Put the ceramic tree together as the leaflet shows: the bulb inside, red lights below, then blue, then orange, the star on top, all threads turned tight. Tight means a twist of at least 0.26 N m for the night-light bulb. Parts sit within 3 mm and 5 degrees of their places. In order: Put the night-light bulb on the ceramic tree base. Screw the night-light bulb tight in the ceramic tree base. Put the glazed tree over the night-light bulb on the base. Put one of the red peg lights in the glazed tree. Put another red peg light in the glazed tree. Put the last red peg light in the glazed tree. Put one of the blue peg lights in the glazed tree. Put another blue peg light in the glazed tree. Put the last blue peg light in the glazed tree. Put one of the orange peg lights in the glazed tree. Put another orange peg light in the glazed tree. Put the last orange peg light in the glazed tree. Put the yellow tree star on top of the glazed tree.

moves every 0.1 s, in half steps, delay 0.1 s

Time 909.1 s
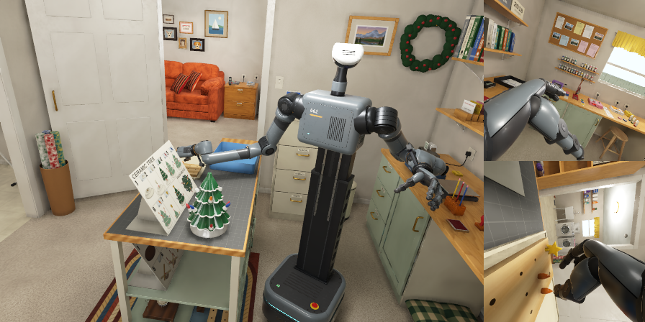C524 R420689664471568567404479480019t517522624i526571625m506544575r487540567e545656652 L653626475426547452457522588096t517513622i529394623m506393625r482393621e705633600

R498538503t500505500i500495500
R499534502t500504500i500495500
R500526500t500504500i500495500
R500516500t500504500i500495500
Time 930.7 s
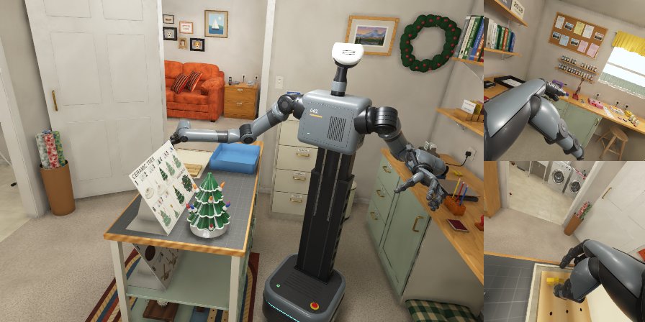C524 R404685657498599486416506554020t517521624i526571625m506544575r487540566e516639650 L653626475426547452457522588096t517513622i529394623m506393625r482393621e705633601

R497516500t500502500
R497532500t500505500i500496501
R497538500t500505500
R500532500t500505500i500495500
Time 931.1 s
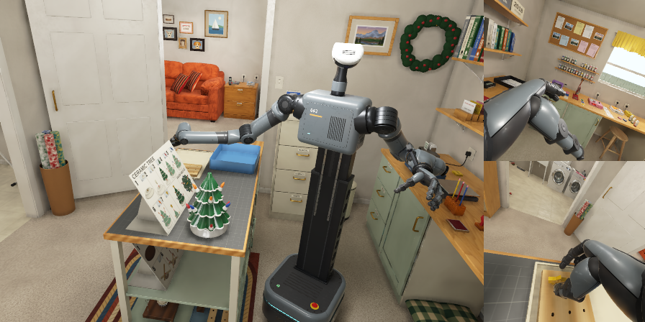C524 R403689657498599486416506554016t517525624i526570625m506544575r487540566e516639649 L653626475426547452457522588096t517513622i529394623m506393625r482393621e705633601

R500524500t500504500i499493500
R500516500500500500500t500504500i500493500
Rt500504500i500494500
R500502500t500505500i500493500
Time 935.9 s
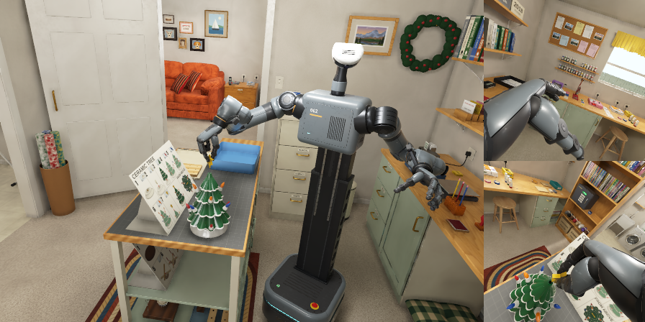C524 R475625533510599490405506468000t516535623i524554625m506544566r487541559e498620627 L653626475426547452457522588096t517513622i529394623m506393625r482393621e705633601

hold
R498502499
R498506499
R500510497500502500500
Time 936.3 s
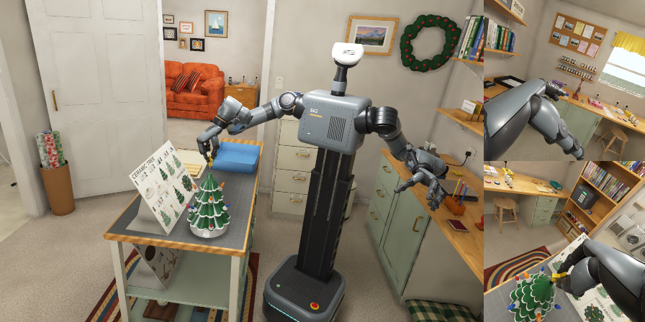C524 R475626533510599490405506468000t517535623i524554625m506545565r487542558e498620627 L653626475426547452457522588096t517513622i529394623m506393625r482393621e705633601

R500512497
R498510496
R497510498
R498512499500502500500
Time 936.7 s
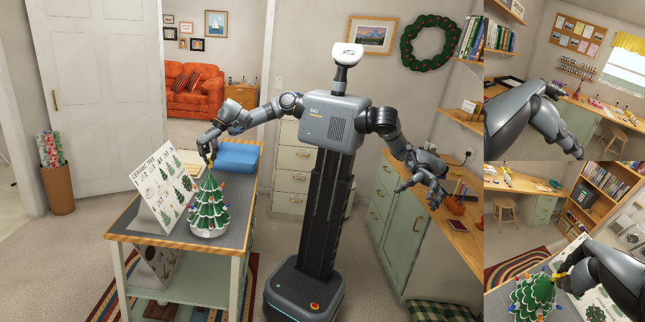C524 R475628532510599490405506469000t517535623i524554625m506545565r487542558e499621627 L653626475426547452457522588096t517513622i529394623m506393625r482393621e705633601

R500512500
R501512498
R500510500
R500510500
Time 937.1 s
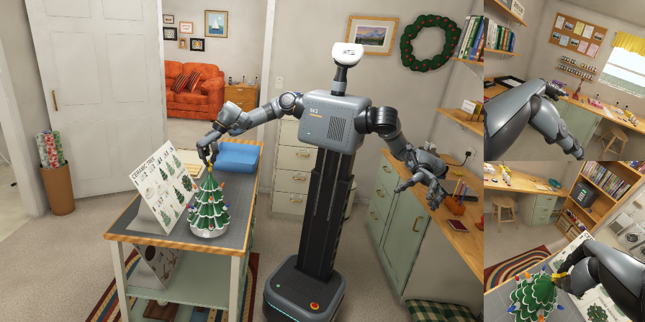C524 R475631532510599490405506470000t517535623i524554625m506545565r487542558e499622627 L653626475426547452457522588096t517513622i529394623m506393625r482393621e705633601

R500510500
R500512500
R500512500
R500512500
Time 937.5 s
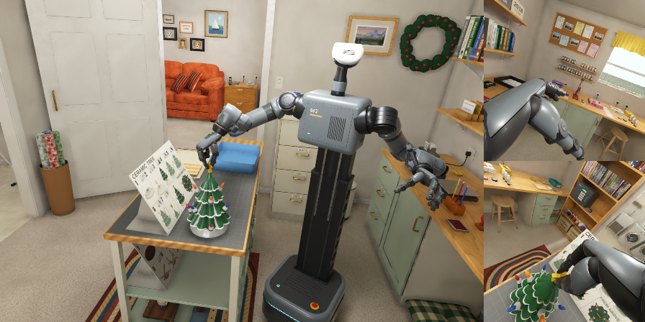C524 R475633532510599490405506470000t517535623i524554625m506545565r487542558e500623627 L653626475426547452457522588096t517513622i529394623m506393625r482393621e705633601

R500512500
R500500500
hold
hold
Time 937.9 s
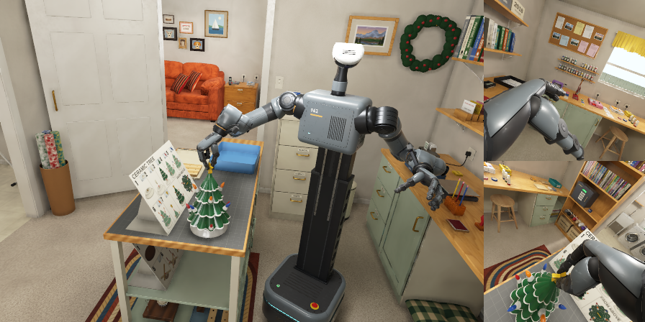C524 R475633532510599490405506470000t517535623i524553625m506545565r487542558e500623628 L653626475426546452457522588096t517513622i529394623m506393625r482393621e705633601

hold
hold
hold
hold
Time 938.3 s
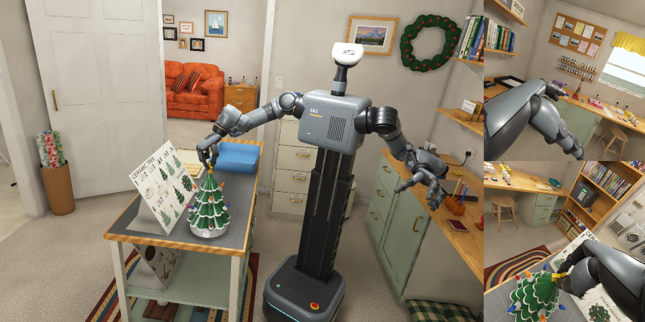C524 R475634532510599490405506470000t517535623i524553625m506545565r487542558e500623628 L653626475426547452457522588096t517513622i529394623m506393625r482393621e705633601

R499502502
R499504502
R500506500
R500508500
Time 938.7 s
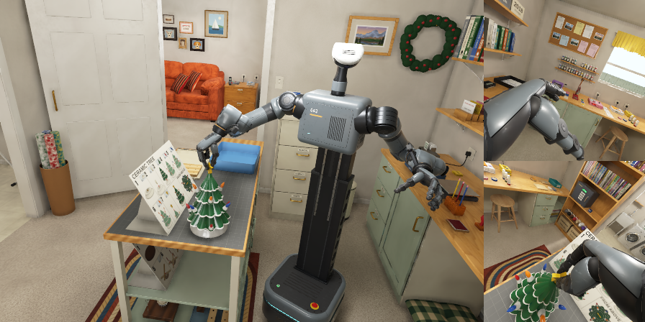C524 R475634532510599489405506470000t517535623i524553625m506545565r487542558e500623628 L653626475426547452457522588096t517513622i529394623m506393625r482393621e705633601

R498500499
R497500500
hold
hold
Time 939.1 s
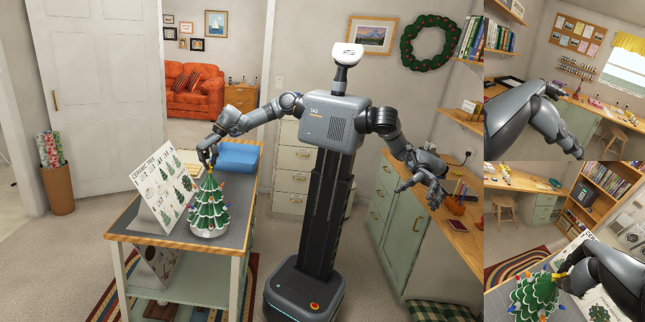C524 R475634532510599490405506470000t517535623i524553625m506545565r487542558e500623628 L653626475426547452457522588096t517513622i529394623m506393625r482393621e705633601

hold
hold
R500500500t501507499i500494498
Rt501503499i500497499
Rt500499500i500501500
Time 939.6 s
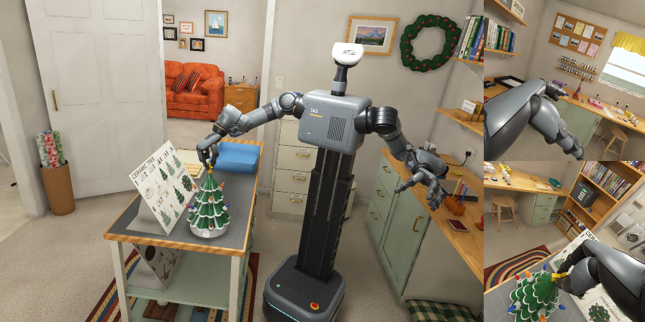C524 R475634532510599490405506470000t517534624i524554625m506545565r487542558e500623628 L653626475426547452457522588096t517513622i529394623m506393625r482393621e705633601

Ri500501500
Rt500498500i500502500
Rt500498500i500502500
R500498500t500496500i500505500m500500501
R500494500t500491500i501512500m500499505r500499504
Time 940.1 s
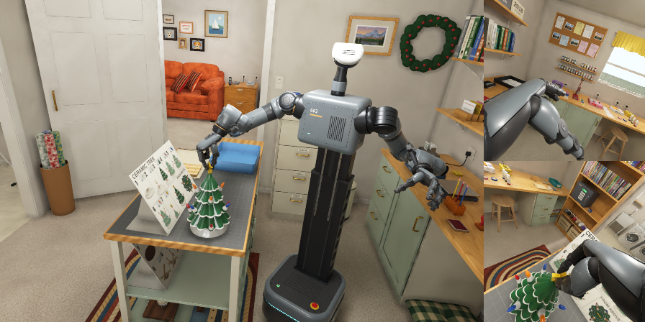C524 R475634532510599490405506470002t517532624i524556625m506545565r487542558e500623628 L653626475426547452457522588096t517513622i529394623m506393625r482393621e705633601

R499472502t500486500i501516500m500500506r500498506
R499452509t500483500i502517500m500500506r500498506
R496460544498498499500t500482500i502517500m500500505r500499505
R491488582498496496500t500489500
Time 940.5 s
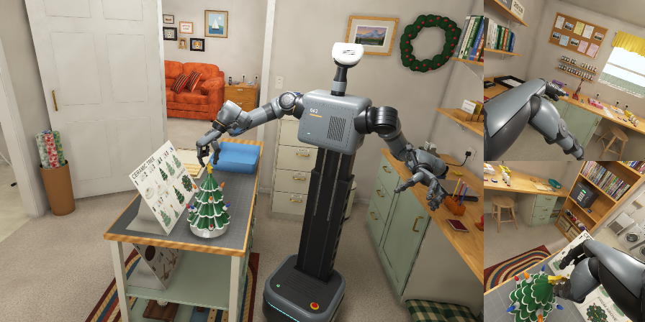C524 R474628533510599490405506470024t517518624i526572625m506544571r487540563e499622627 L653626475426547452457522588096t517513622i529394623m506393625r482393621e705633601

R487508611t500496500
R485514620500500497500m500500501
R486514616
R488510602503502502500
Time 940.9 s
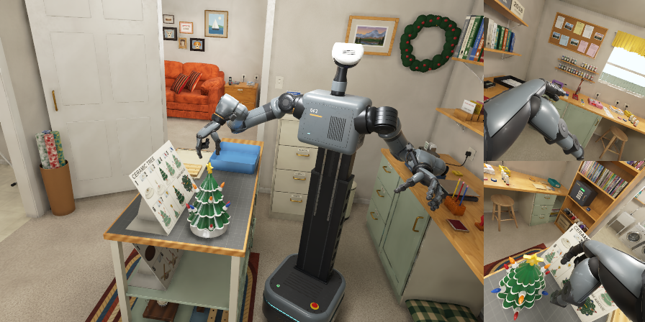C524 R472628553512599488406507468039t517508624i527583625m506544574r487540566e503624646 L653626475426547452457522588096t517513622i529394623m506393625r482393621e705633601

R492506580504502505500
R495504558505502503500
R497502532
R497502510
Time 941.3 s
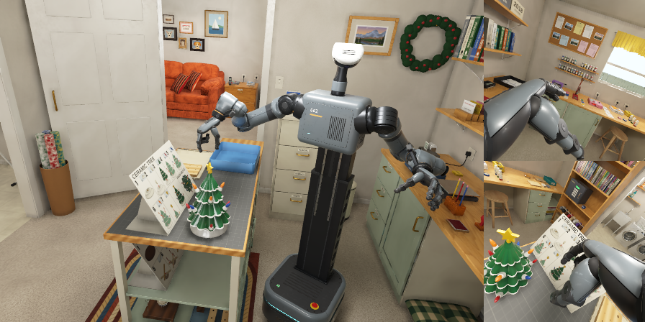C524 R470630572509599489405506469039t517508624i527583625m506544575r487540566e511627661 L653626475426547452457522588096t517513622i529394623m506393625r482393621e705633600

hold
hold
hold
hold
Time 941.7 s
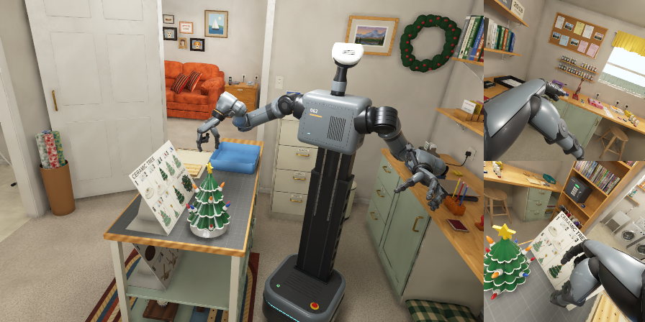C524 R470630573510599490405506470039t517508624i527583625m506544575r487540566e512627661 L653626475426547452457522588096t517513622i529394623m506393625r482393621e705633601

hold
hold
R500500500
hold
